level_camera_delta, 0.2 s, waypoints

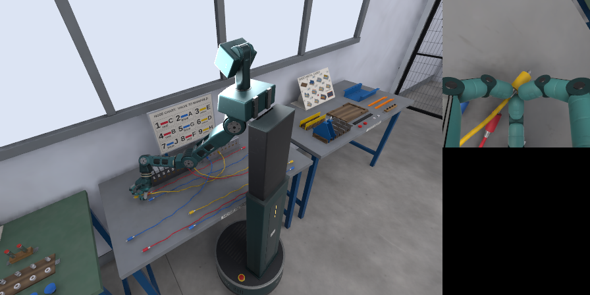R -580 990 845, -55 83 -9, -55 -28 79, 7, tips 0 -14 136, 10 6 134, -9 5 136. Base. Camera 1030, -5 62 79, 100 8 0

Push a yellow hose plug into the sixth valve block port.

R515494507500508501493t500502499i499500500m504498497 B500500500
